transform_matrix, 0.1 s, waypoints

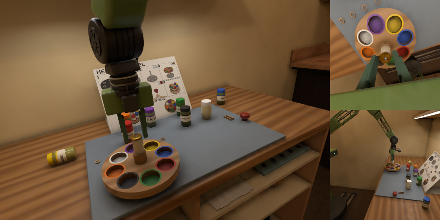R 913 191 133, 0 0 -100, -14 -99 0, 38. Base. Camera 512 274 372, 84 -37 -39, -44 -89 -11
matrix: 0.990 -0.139 -0.003 0.913 -0.139 -0.990 0.000 0.191 -0.003 0.000 -1.000 0.133; gripper: 0.038
base: 0.000 0.000 0.000

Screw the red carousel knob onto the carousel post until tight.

matrix: 1.000 -0.009 -0.004 0.913 -0.009 -1.000 0.000 0.183 -0.004 0.000 -1.000 0.159
base: 0.000 0.001 0.001
